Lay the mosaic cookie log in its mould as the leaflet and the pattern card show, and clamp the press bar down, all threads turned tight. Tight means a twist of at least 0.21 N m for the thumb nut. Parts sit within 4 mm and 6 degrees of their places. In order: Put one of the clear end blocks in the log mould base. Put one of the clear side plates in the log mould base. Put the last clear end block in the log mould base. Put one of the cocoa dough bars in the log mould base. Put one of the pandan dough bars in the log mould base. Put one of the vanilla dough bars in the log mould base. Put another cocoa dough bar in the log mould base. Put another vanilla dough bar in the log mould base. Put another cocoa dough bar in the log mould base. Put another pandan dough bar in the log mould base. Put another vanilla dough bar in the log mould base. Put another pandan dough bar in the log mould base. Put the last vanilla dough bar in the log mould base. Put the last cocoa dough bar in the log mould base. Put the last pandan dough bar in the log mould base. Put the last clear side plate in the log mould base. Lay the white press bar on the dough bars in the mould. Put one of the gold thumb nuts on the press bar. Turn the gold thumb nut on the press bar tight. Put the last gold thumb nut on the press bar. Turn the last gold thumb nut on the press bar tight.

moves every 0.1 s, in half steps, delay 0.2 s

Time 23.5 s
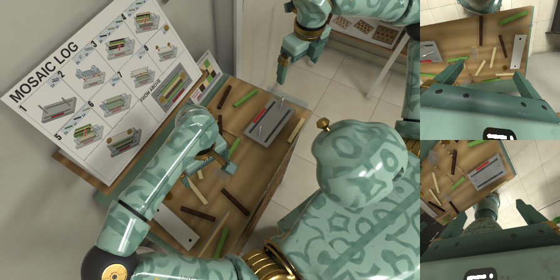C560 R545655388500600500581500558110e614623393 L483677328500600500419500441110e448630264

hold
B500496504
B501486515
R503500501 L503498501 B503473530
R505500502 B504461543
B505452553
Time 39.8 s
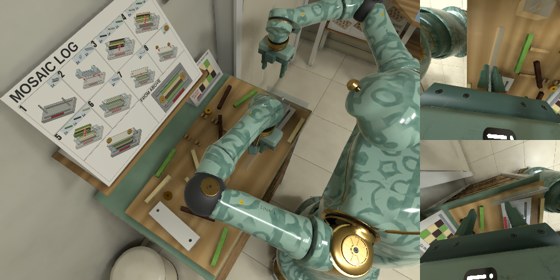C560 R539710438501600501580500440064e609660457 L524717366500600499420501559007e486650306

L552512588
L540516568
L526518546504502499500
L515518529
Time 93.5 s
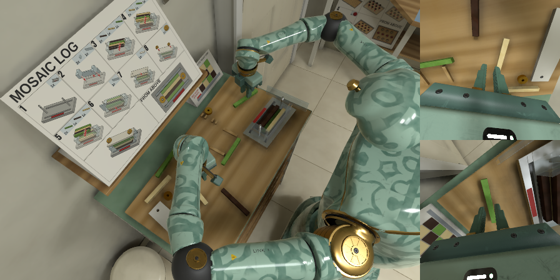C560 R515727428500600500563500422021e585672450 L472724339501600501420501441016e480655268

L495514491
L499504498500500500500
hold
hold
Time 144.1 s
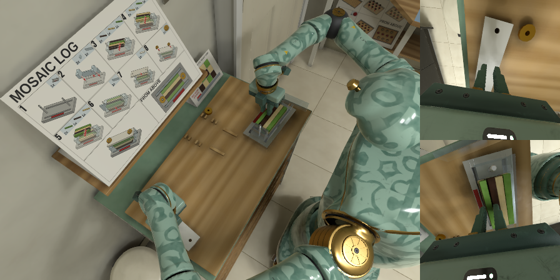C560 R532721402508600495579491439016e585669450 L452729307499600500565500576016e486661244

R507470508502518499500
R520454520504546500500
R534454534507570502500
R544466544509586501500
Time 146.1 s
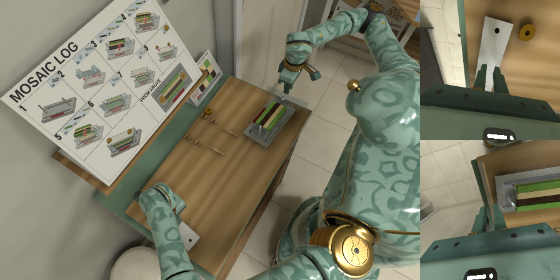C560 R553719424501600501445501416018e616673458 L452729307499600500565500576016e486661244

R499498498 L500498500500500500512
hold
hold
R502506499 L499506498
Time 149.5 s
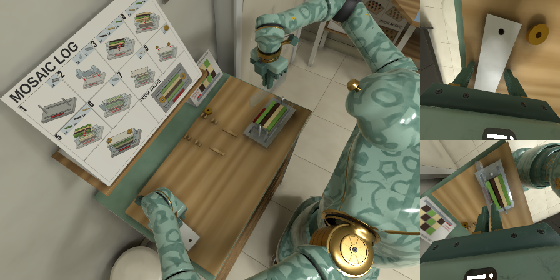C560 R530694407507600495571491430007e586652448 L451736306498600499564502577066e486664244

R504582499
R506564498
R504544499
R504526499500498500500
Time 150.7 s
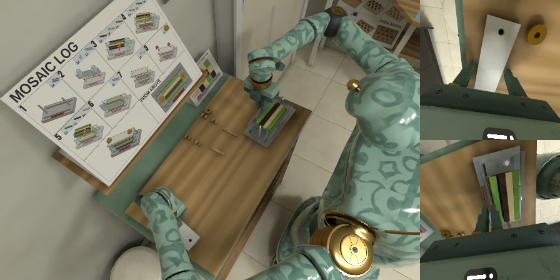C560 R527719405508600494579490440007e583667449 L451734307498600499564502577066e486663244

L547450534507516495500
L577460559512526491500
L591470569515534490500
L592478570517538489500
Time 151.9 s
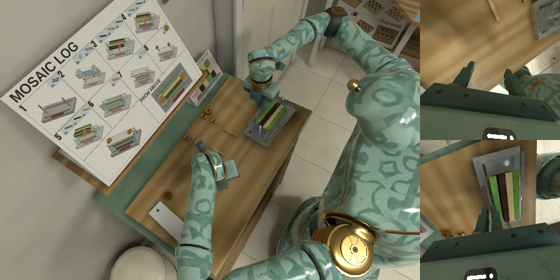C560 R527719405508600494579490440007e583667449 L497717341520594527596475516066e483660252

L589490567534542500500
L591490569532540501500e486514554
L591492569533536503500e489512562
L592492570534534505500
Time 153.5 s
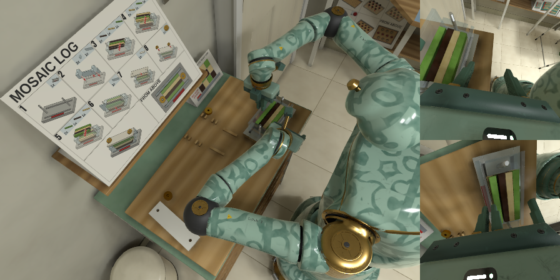C560 R527719405508600494579490440007e583667449 L553724383543570557580499440066e481677298

L491496503
L483494506501498502500
L484494508
L488498509
L491500505
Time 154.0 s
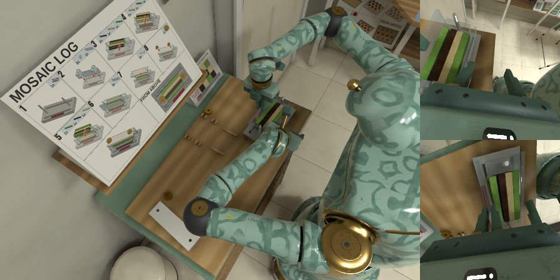C560 R527719405508600494579490440007e583667449 L551723384543570558580500440066e481677297

L495500504
hold
L500498500
hold
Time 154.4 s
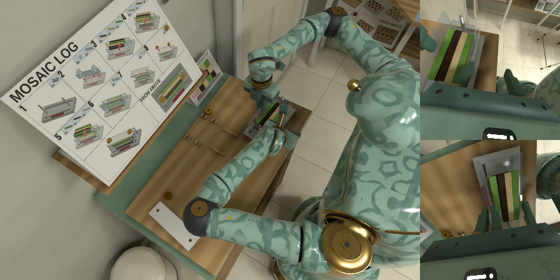C560 R527719405508600494579490440007e583667449 L549723385542570558580500440066e481677297

hold
L509496490
L516490481
L511476483498500501500
L497462486496498500500
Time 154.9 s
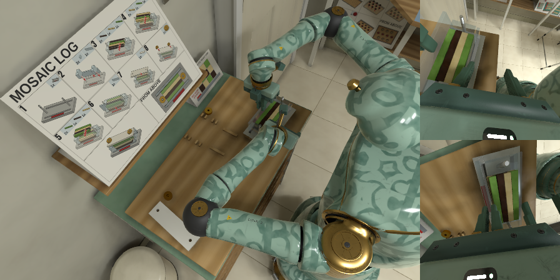C560 R527719405508600494579490440007e583667449 L550723385542570558580500440066e481676297

R500500500498502501500 L469458473490492497500
R497502499 L442464453483486495500
R500502496 L421476437476478494500
R506504493 L415486431472474493500e495466412
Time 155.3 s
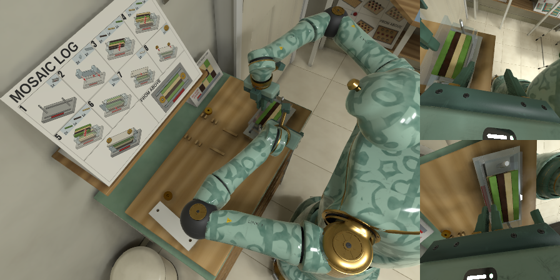C560 R527719405508600494579490440007e584667449 L549716381541572556582498443066e480672293

R507506495 L412496430467470493500e501466416
R504506499 L412502430467468493500
R502506499 L412506430466466494500
R500504500 L412508430466464495500
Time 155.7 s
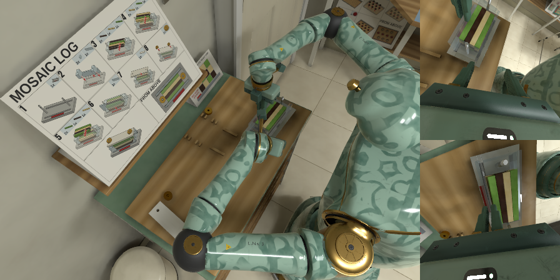C560 R528720404507600494579490439007e584668449 L531713367535580549591484461066e478665275

L413510432467462497500
L415510431468460499500
R502500499500500500500 L413512432468458499500
L415514431468458501500
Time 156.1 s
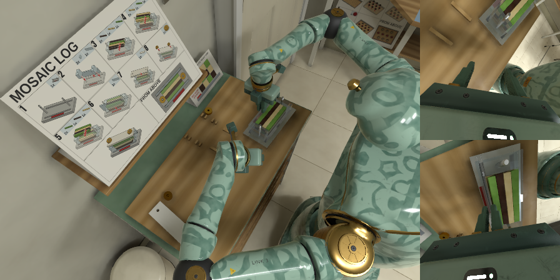C560 R528721404508599493579490439007e584668449 L512714353527588538596474490066e480662261

L415516431469456503500
L413516432470456507500e512482474
L410516431473456508500
L410516431475458507500
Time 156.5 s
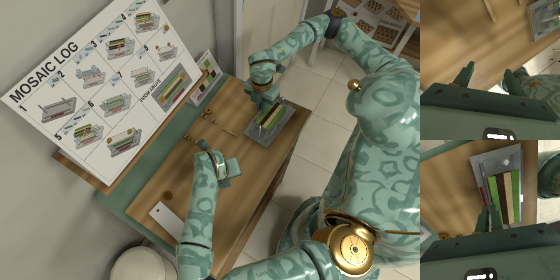C560 R528722404508599493579490439007e584668449 L494717339518595525594476525066e483660252

L410518429477460508500
L410518429478462510500
L412520430480464510500
L418522434485468510500
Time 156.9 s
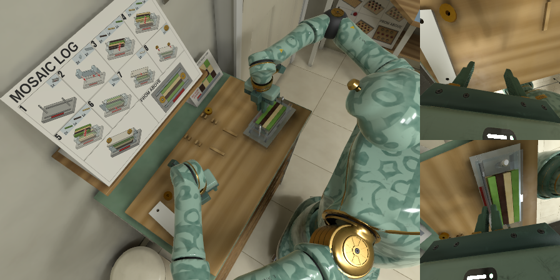C560 R528722404508599493579490439007e584668449 L475720324508599512582487556066e485658247

L430522443488476509500
L445522454491484505500
L461524470493492505500
L476522481
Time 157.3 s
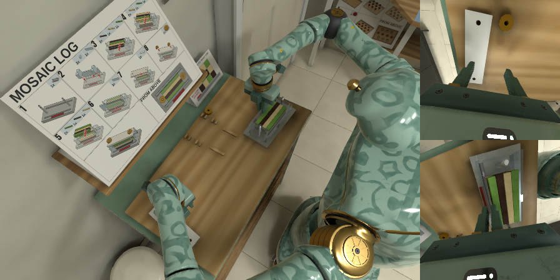C560 R528722404508599493579490439007e584668449 L456725310500600501567499575066e487660244

L490514491
L497504497
hold
hold
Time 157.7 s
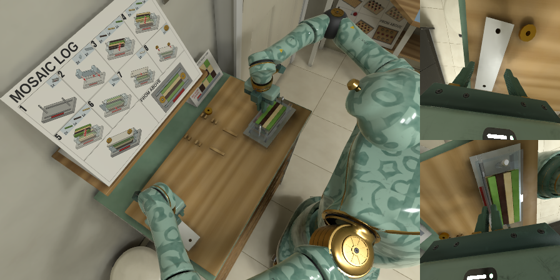C560 R528722404508599493579490439007e584668449 L452729307499600499565501576066e486661244

R500498500500500500510
R500498500500500500505
hold
hold
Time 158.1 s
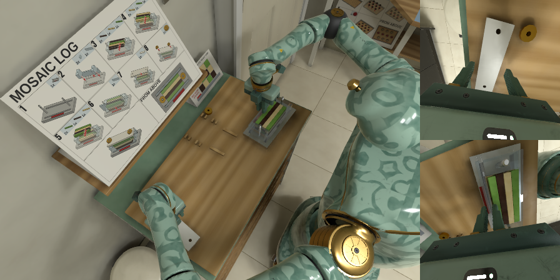C560 R528722404508599493579490439017e584668449 L452729307499600499565502576066e486661244

R502498499 L502500499
R502488499 L501510497502498499500
R503476503 L499520498502496499500
R512460527 L499526498e497506503
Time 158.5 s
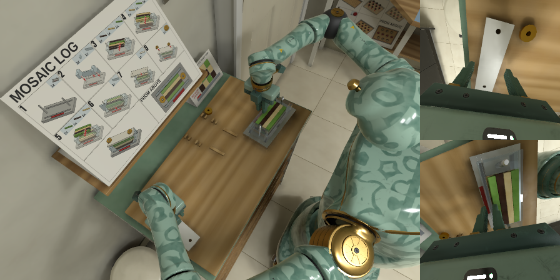C560 R528721404508599493579490439012e584668449 L452729307499600499565502576066e486661244

R523450557503500501500 L500524500e498500505
R535454583504500505500 L503518501e499502503
R542460597506500504500 L502512499e499504503
R545470605506500504500 Le498508501
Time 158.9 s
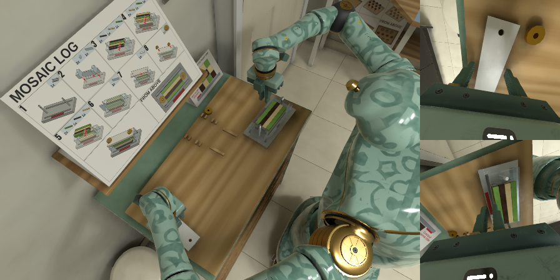C560 R531713413506600494579491439012e589664451 L451735307499600500564501577066e486663244

R543474606506500504500 L500502500
R544482601506498504500
R540486592505498502500
R533498577505500502500
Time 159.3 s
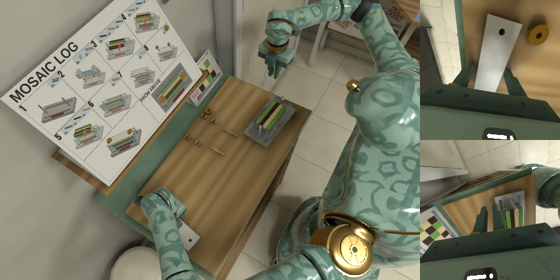C560 R540707434503600498579497439012e606660456 L451737306499600500564501577066e486664244

R525508563
R516518539
R510520520 L500498500
R505514507502500499500
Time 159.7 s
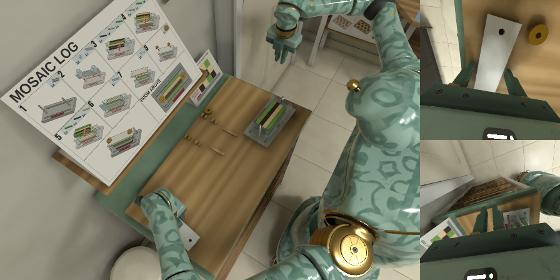C560 R547707450501600500579499439012e618660457 L451736306499600500564501577066e486664244

hold
R501500497
hold
L502500499500500500478
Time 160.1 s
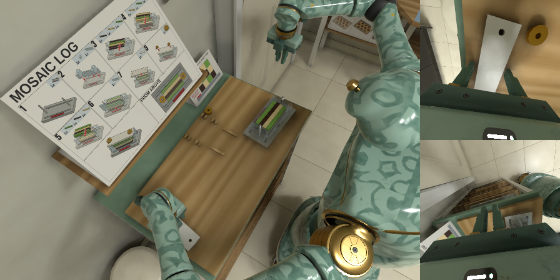C560 R548710451501600500579500439012e619661458 L451736306499600500564501577066e486664244

hold
hold
L500498500
L500496500
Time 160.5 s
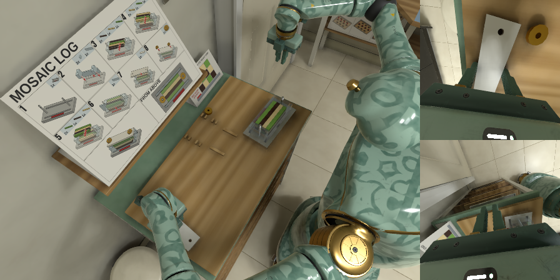C560 R548710451501600501579500439012e619661458 L451736306499600500564501577053e486664244

L500488500
L503474501
L514456514500506500500
L528442530500512500500
L551444556500522500500
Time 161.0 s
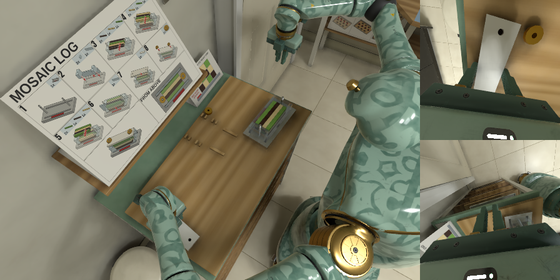C560 R547710451501600501579500439012e619661458 L452733307499600500564501577053e486663244

L568454575500530500500
L579462586499536498500
L579466588499540498500e484470566
L579470588500544500500e487466573
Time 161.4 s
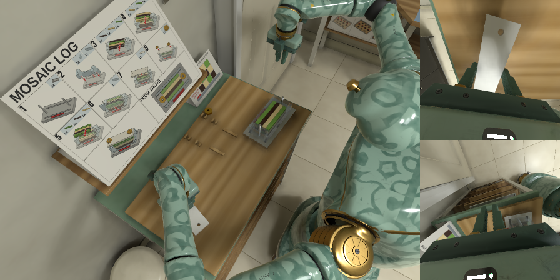C560 R548710451501600501579500439012e619661458 L465721322499600500579501561053e484656252

L579472588500546500500
L580474590501548497500
L578474590501550497500
L578476590502550499500
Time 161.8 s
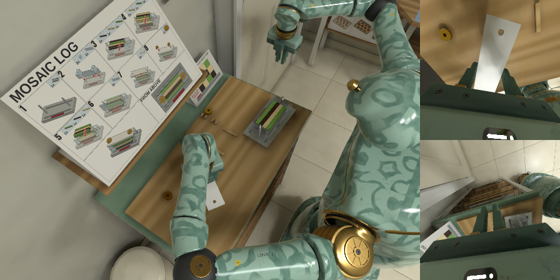C560 R548710451501600501579500439012e619661458 L480716338499600499593502536053e482651264

L578476590502550499500
L578480590502550499500
L579482592502550499500
L581484592502550499500
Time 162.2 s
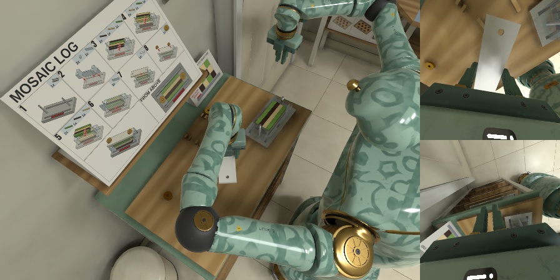C560 R547710451501600501579500439012e619661458 L497711357499600500600501500053e482647284

L581486592502548499500
L581488594502544499500
L580492594502540499500
L576498589502534499500
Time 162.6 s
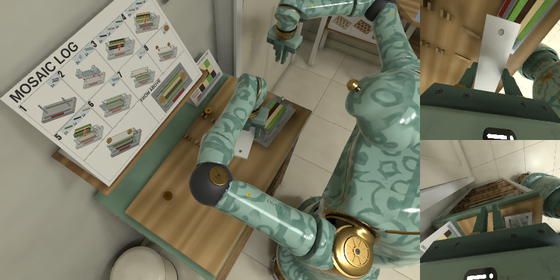C560 R547710451501600501579500439012e619661458 L515708376499600500594501465053e489644306

L571504583502530499500
L560512570502522499500
L548518555502514499500
L528522535502508499500
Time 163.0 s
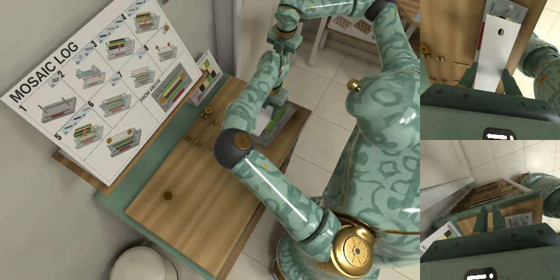C560 R548710451501600501579500439012e619661458 L532709396499600499582500442053e504645329

L513524519
L505516507
hold
hold
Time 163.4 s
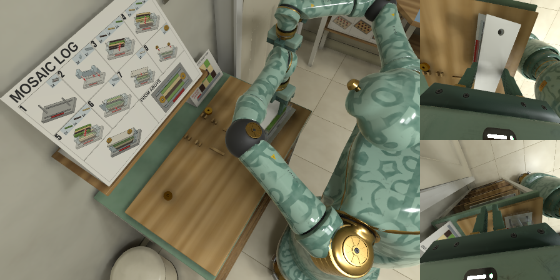C560 R547710451501600501579500439012e619661458 L536714401500600500579500439053e508649334

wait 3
L499500498
hold
L499498498
hold
hold
L501500497500498500500
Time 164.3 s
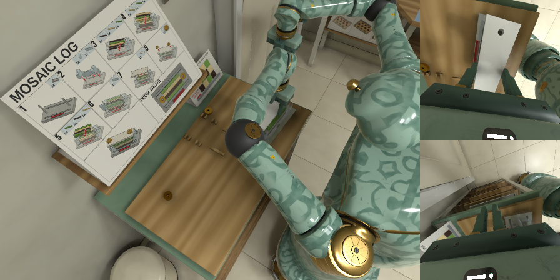C560 R548710451501600501579500439012e619661458 L536714401500600500579500439053e507649334

L503502497
L503506497
L501510497
L501510497
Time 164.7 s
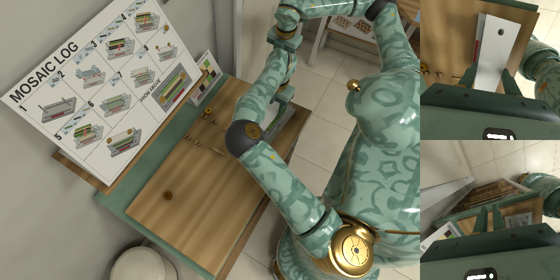C560 R548710451501600501579500439012e619661458 L536714400500600500580500440053e507649334

L502508499
L502506499503500501500
L500506500
hold
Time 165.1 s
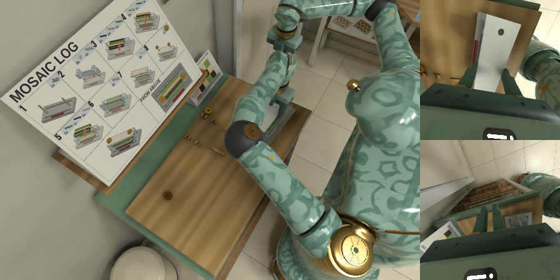C560 R547710451501600501579500439012e619661458 L536716400500600500580500440053e507650334

hold
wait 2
L502508499
L502518499
L501520497
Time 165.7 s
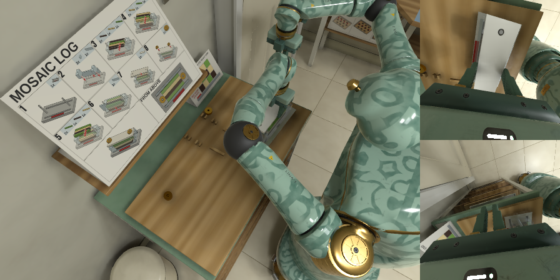C560 R548710451501600501579500439012e619661458 L536717400499600501580501440053e506651334

L501514497
L500506500
L500502500
hold
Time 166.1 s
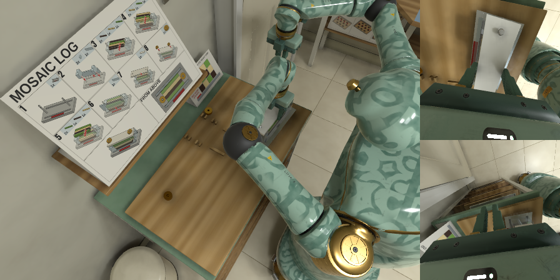C560 R547710451501600501579500439012e619661458 L536721400499600501580501440053e506653335

hold
R500498500500500500529 L501500497500500500510
L502500499500500500509
hold
hold
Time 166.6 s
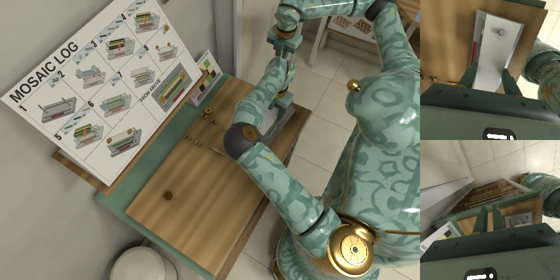C560 R547710451501600501579500439023e619661458 L536721400499600501580501440063e506653335

L499492498
L499480498
R496494495 L490464489
R483482489499500503500 L469450473
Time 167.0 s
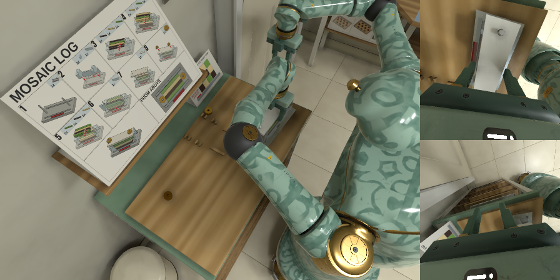C560 R547710451501600500579500439041e619661458 L536721400499600501580501440062e506652334

R462480478496502506500 L443454451
R436492464494504507500 L417474431
R417508454491506510500 L402494419
R408518449490506512500 L397506417
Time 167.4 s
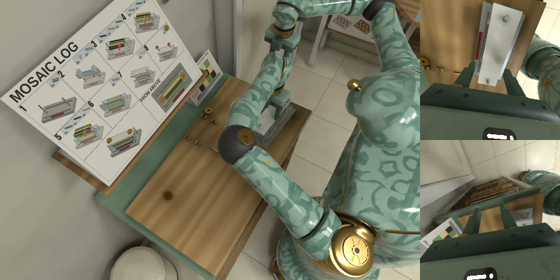C560 R544707449499600499579500439041e616660457 L530712395499600501580501440062e502647328

R408524449488508515500 L399512416498496501500
R406528447485508516500 L399516416498488501500
R406530447485508516500 L402520419499468503500
R408532447485508516500 L403520423500442506500
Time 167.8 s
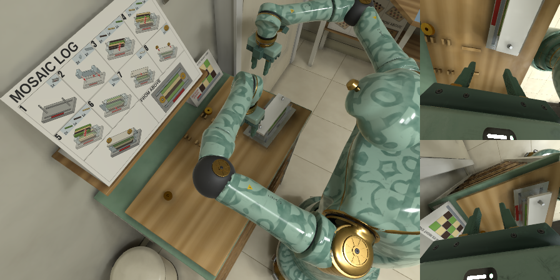C560 R525710439491599492576501435041e601663456 L508713378499600502581502441062e489646308

R408532447485508516500 L410520429503424508500
R408532449484508514500 L416520433505414509500
R411530450486506514500 L419520436507408508500
R414528453488506513500 L421518437510408509500
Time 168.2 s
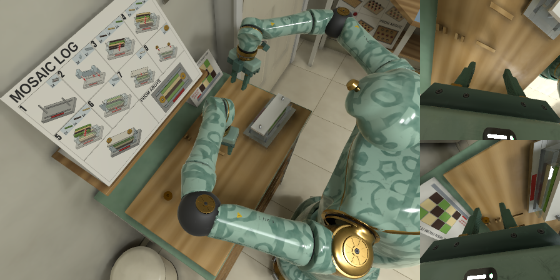C560 R505717428480596482572501431041e587671451 L487717362496600502597505474062e482649290

R425526458492506512500 L422516439510408509500
R436522464493504509500 L422516439512408508500
R452518473496502506500 L422518439515410507500
R468514482 L422518439515416507500
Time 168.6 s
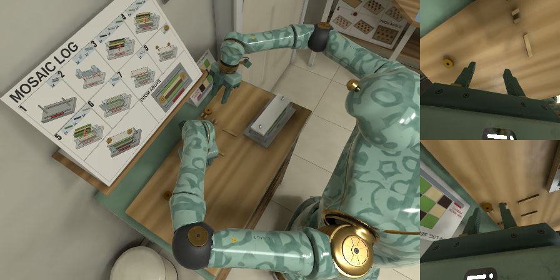C560 R487723418472592474569500428041e574678443 L470721349488599504591509541062e480653276

R483508489 L428516443513428506500
R494504496 L437514451510444505500
L452512462508460504500
L466512472505476502500
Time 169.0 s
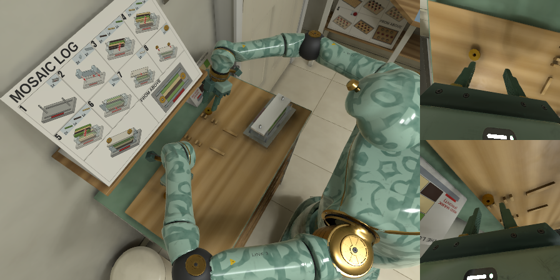C560 R479726414470591472568500427041e568680438 L453725337482598505550505587062e480659264

L481508484503486503500
hold
L499498498
L500498500
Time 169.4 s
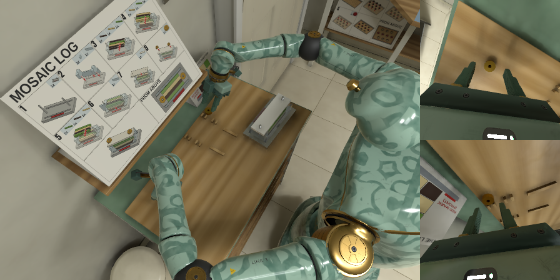C560 R479726414470591472568501427041e568680438 L445728331479598505530501595062e481662260

hold
R500504500498502501500
R499516503497504499500
R499526503499504498500
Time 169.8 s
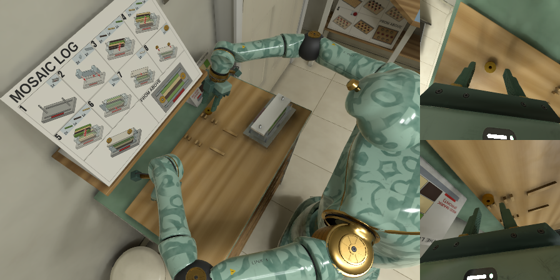C560 R479727414470591472568501427041e568680438 L444728331478598505529501596062e481662260

R498528501
R500526500
R502522499
R502514499
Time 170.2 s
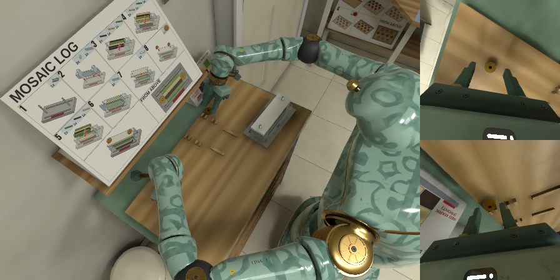C560 R478733414470591472567499425041e567683437 L444728331478598505530501596062e481662260

hold
hold
hold
R502498499500502500479
hold
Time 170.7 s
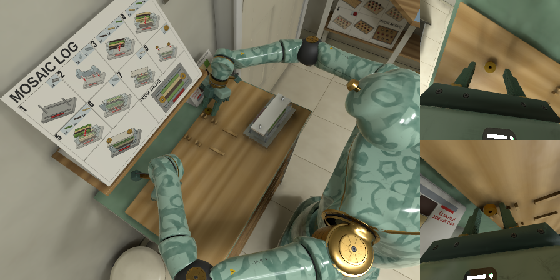C560 R478735414470591472567499425041e568684437 L444728331478598505530501596062e481662260

hold
hold
hold
hold
